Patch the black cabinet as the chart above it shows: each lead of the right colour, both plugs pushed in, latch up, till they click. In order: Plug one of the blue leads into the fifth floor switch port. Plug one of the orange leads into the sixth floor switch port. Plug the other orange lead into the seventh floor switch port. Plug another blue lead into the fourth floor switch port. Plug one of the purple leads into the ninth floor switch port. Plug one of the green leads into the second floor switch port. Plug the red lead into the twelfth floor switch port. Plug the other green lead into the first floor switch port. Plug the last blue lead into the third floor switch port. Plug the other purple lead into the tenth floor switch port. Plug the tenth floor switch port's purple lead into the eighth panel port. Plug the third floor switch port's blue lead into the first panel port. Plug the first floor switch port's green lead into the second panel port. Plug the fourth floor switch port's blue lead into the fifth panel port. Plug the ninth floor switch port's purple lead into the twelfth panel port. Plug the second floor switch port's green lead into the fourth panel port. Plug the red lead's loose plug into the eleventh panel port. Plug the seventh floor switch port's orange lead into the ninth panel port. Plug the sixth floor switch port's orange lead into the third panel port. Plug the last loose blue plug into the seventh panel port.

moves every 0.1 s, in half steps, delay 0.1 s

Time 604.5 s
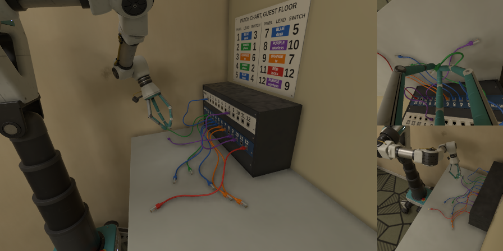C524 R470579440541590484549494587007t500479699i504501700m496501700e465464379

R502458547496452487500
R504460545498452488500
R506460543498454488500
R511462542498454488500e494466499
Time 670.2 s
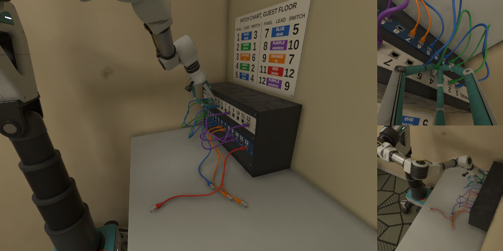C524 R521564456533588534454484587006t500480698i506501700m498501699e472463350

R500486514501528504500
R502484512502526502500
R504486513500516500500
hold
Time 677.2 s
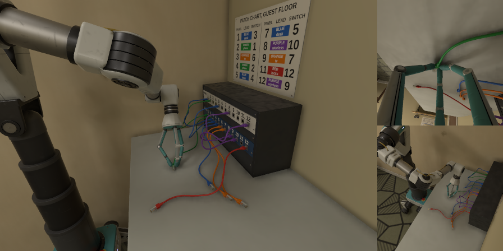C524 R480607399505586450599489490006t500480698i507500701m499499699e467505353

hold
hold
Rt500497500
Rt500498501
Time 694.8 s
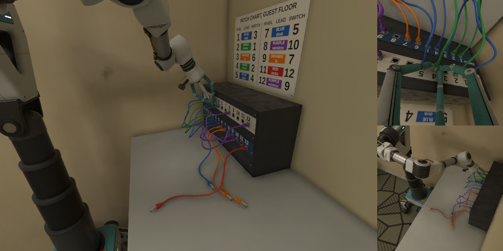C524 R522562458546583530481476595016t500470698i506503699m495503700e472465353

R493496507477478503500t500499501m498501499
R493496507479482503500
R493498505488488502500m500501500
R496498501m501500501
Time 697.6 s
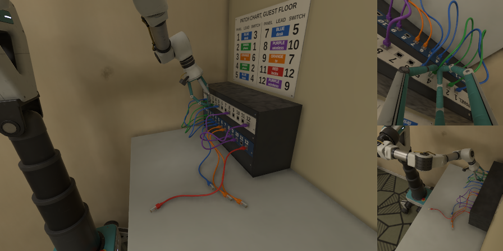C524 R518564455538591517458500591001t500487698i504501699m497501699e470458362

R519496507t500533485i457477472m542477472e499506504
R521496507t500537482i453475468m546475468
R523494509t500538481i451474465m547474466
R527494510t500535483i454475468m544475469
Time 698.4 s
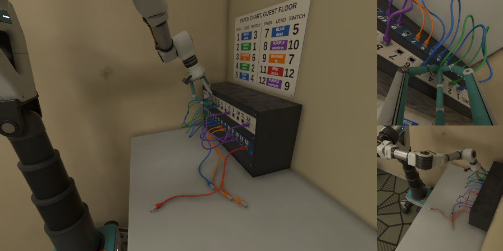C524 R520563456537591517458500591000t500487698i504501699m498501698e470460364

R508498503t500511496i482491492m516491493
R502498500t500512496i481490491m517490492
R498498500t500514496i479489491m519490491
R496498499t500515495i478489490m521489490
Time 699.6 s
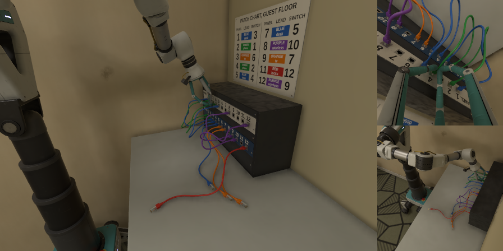C524 R519563456538591517458500591001t500487698i504501699m497501699e470459362

Rt500524490i467482481m532483481
Rt500487499i502502500m497503500
Rt500489498
Rt500488499
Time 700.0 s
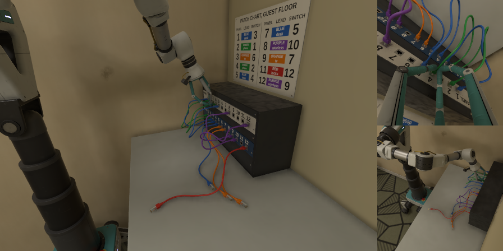C524 R520563456538591517458500591010t500478697i505502699m494502699e470459362

Rt500490501
Rt500495502
Rt500499502
Rt500502502
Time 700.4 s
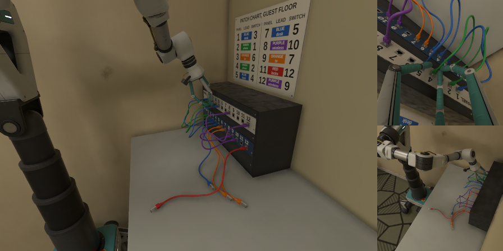C524 R519563456538591517458500591016t500471698i506503699m494503699e470459362

Rt500502502
Rt500501501
Rt500499500
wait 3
R484480498t500499499
R469462494500502500500
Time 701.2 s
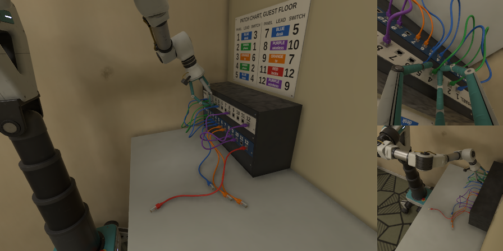C524 R519563456538591517458500591016t500472700i506503699m494503699e470459362

R454450482500510500500e497456479
R448454469500520502500e497458479
R453470456500532502500e496464481
R461488446499542504500
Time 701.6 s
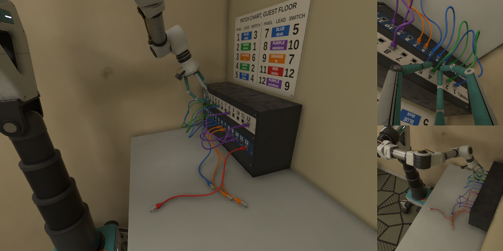C524 R513556452539591515464500593016t500471699i506503699m494503699e470451358

R467502441499546504500t500500501
R470506440499548504500
R470508438499548504500
R470510438499548504500
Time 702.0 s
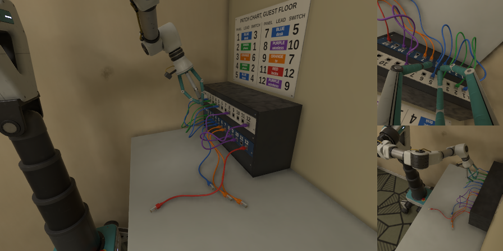C524 R508556442540592506486499599016t500471700i506503699m494503699e470450356

R470510438501548504500e502498482
R470512438501548504500e502500482
R472512438501548504500e502500482
R470512438501548504500
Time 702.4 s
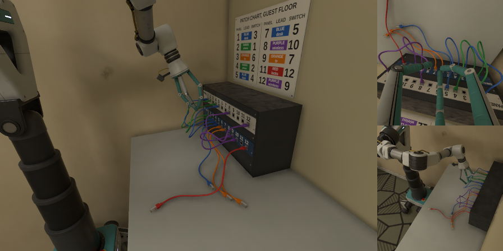C524 R503559429537593495518498598016t500471700i506503699m494503699e470449351

R472512438501548504500
R472512438501548504500
R472514438502548502500
R472514438502548502500
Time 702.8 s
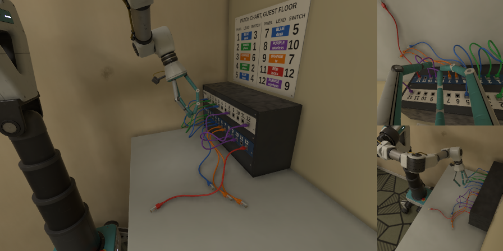C524 R498561418532594486545498589016t500471700i506503699m494503699e471450346

R472518436502548502500e502506470
R470520436502548502500
R472520436502548502500
R472522436502548502500
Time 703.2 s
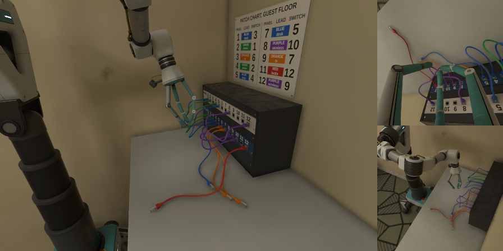C524 R493565406526594479569497573016t500471700i506503699m494503699e471451340

R472524436504548503500
R472526436504548503500
R472528434504548503500
R472528434502548500500e498516451
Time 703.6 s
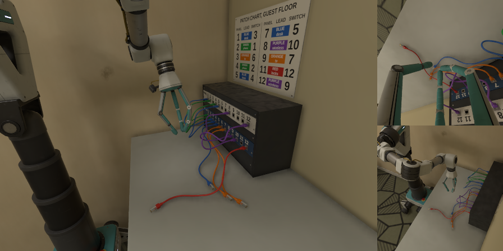C524 R489569394518595475586497550016t500471700i506503699m494503699e471454332

R472530434502546500500e497524443
R472530434502546500500e495540429
R473530432504548501500e492548422
R473530432504548501500
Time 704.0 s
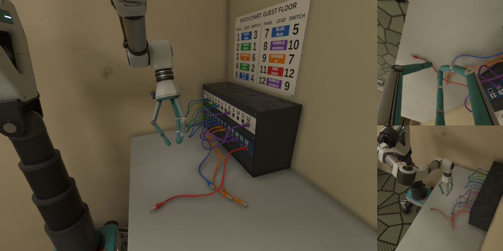C524 R484575383510596473597497525016t500471700i506503699m494503699e471460322

R472528434504548499500
R470530434502548498500
R470530434502548498500e478544422
R471530432502548498500e473548416
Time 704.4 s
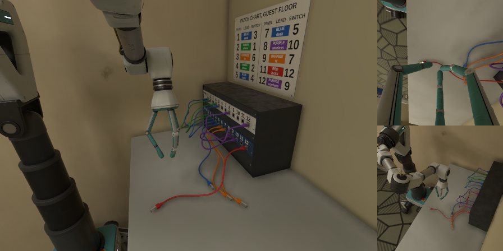C524 R479580371503596473600496496016t500471700i506503699m494503699e468465310

R473530432502548498500
R473528432502548498500
R471530432502546498500
R471530432504546499500e454534417
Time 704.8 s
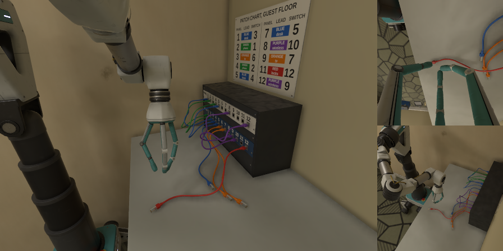C524 R475585360497597475596496471016t500471700i506503699m494503699e465470300

R471530432502546498500e449540415
R470528434503546496500
R475524442501540496500
R481518457500532498500
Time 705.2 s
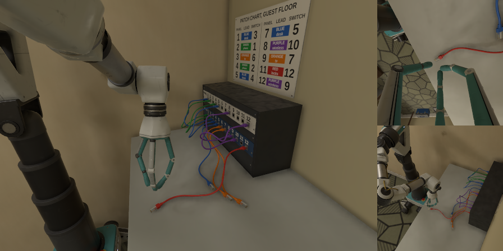C524 R469591347491597479582495444016t500471700i506503699m494503699e455477284

R487510476
R493504491500508500500
hold
hold
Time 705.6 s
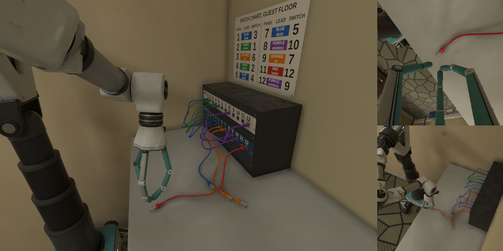C524 R468593343489597480576495435016t500471700i506503699m494503699e453478281

hold
R505510511500500498500
R512524520500498498500
R516540528502498498500
R518548531502498498500
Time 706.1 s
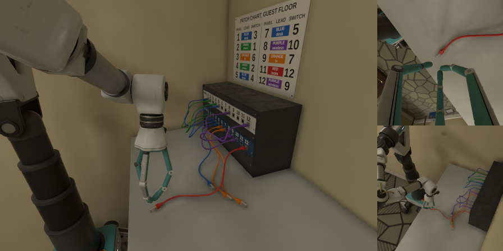C524 R469596345490597480576495435016t500471700i506503699m494503699e455480284

R513548524502498498500
R508542515
R501526506
R500512502
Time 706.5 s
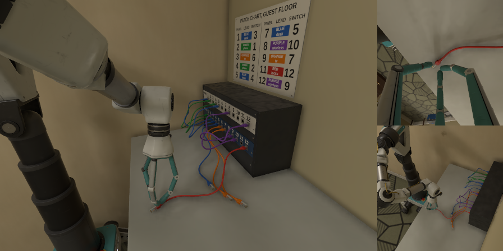C524 R472604348490598481577495436016t500471700i506503699m494503699e457484288

hold
R498498502
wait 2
R498498500504498501500
R498498498510498499500
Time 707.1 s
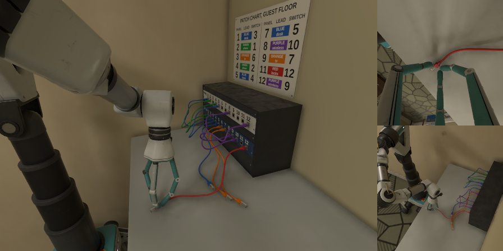C524 R472605348491598481577495436016t500471700i506503699m494503699e457484288

R498502498516498500500
R498506498516498500500e478498469
R498512500512498502500
R498518500
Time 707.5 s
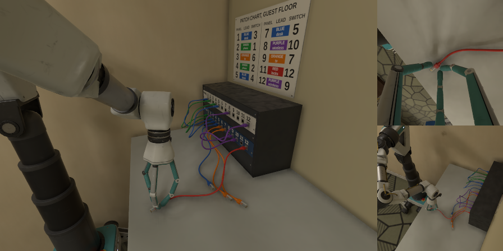C524 R472606348490599489578500437016t500471700i506503699m494503699e454484283

hold
hold
R498500502
Ri499501500
